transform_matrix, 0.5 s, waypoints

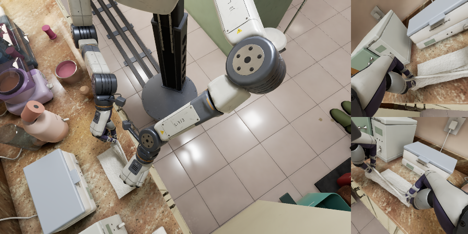R 558 42 88, 22 38 -90, 95 -30 11, 0, tips 6 42 123, 18 48 125, 6 45 63, -10 43 56, -22 42 51. L 649 168 91, 15 -4 -99, -94 29 -16, 0, tips 15 -37 125, 18 -53 126, 6 -45 63, -10 -43 56, -22 -41 51. Base. Camera 633 346 817, -31 -15 -94, -36 93 -3
right matrix: 0.226 0.949 0.220 0.558 0.878 -0.296 0.376 0.042 0.422 0.108 -0.900 0.088; gripper: 0.000; thumb: 0.006 0.042 0.123; index: 0.018 0.048 0.125; middle: 0.006 0.045 0.063; ring: -0.010 0.043 0.056; little: -0.022 0.042 0.051
left matrix: -0.297 -0.942 0.154 0.649 -0.955 0.294 -0.043 0.168 -0.005 -0.160 -0.987 0.091; gripper: 0.000; thumb: 0.015 -0.037 0.125; index: 0.018 -0.053 0.126; middle: 0.006 -0.045 0.063; ring: -0.010 -0.043 0.056; little: -0.022 -0.041 0.051
base: 0.000 0.000 0.000

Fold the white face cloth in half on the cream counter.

right matrix: 0.338 0.941 -0.021 0.592 0.841 -0.292 0.455 0.023 0.422 -0.171 -0.890 0.068; thumb: 0.016 0.053 0.120; index: 0.020 0.036 0.120
left matrix: -0.298 -0.954 -0.039 0.690 -0.955 0.298 0.017 0.144 -0.005 0.042 -0.999 0.070; thumb: 0.016 -0.050 0.120; index: 0.019 -0.038 0.121; little: -0.021 -0.041 0.051
